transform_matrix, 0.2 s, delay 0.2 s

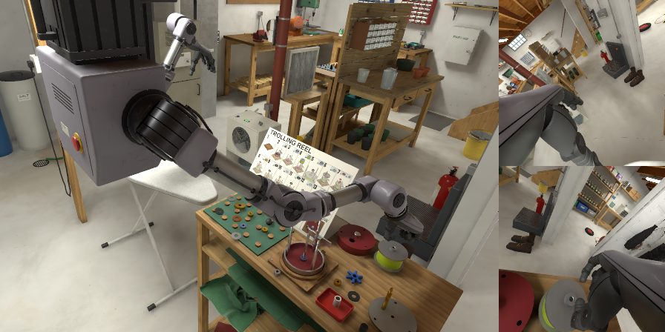R 651 -550 100, 0 0 -100, 87 -50 0, 15, tips 15 25 108, 23 68 110, 5 43 74, -11 40 66, -27 38 60. L 592 425 415, 0 0 -100, -100 0 0, 96, tips 15 12 123, 26 -105 124, 5 -106 125, -16 -106 122, -40 -102 103. Base. Camera -272 -761 805, 62 60 -51, 73 -68 7
right matrix: 0.501 0.866 0.003 0.651 0.866 -0.501 -0.003 -0.550 -0.001 0.004 -1.000 0.100; gripper: 0.015; thumb: 0.015 0.025 0.108; index: 0.023 0.068 0.110; middle: 0.005 0.043 0.074; ring: -0.011 0.040 0.066; little: -0.027 0.038 0.060
left matrix: 0.000 -1.000 0.000 0.592 -1.000 0.000 0.000 0.425 0.000 0.000 -1.000 0.415; gripper: 0.096; thumb: 0.015 0.012 0.123; index: 0.026 -0.105 0.124; middle: 0.005 -0.106 0.125; ring: -0.016 -0.106 0.122; little: -0.040 -0.102 0.103
base: 0.000 0.000 0.000

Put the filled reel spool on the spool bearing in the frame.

right matrix: 0.501 0.866 -0.002 0.651 0.866 -0.501 0.004 -0.551 0.003 -0.004 -1.000 0.065; thumb: 0.015 0.026 0.108; middle: 0.005 0.044 0.074
